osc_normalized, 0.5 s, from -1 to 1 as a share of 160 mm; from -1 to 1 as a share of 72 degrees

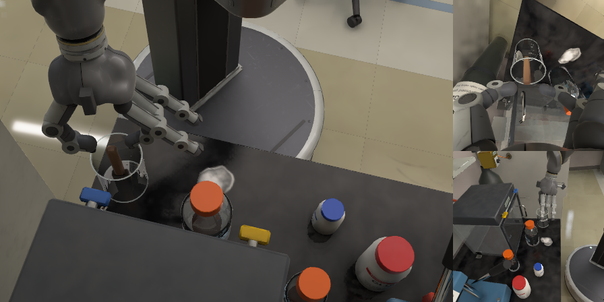R 193 -450 145, 29 -18 -94, 65 76 5, 40, tips 0 -33 158, 30 124 157, 0 30 160, -30 122 159. Camera 547 -603 920, -27 31 -91, 72 70 3

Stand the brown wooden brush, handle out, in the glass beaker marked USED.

[-0.039, 0.024, 0.488, 0.000, 0.000, 0.000, 0.47, 0.000, 0.000, 0.000, 0.000, 0.000, 0.000, 0.000, 0.000, 0.000, 0.000, 0.000, 0.000]
